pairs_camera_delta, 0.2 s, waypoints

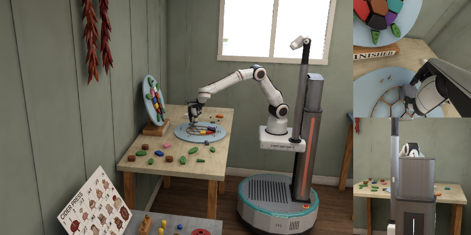R 120 35 2692, -1 94 35, -34 -33 88, 21, tips 21 37 176, 22 96 178, 9 64 89, -14 61 79, -31 59 72. Base. Camera 1032, 1 -94 -35

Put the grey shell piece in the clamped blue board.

position x=+0 y=+0 z=+1 rotation rx=+0.0 ry=+0.0 rz=-0.1 grip=-15 thumb thumb_x=+2 thumb_y=+15 thumb_z=-4 index index_x=+2 index_y=-15 index_z=-4 middle middle_x=+0 middle_y=+0 middle_z=+0 ring ring_x=+0 ring_y=+0 ring_z=+0 little little_x=+1 little_y=+0 little_z=+0 | base forward=+0 left=+0 turn_left=+0.0
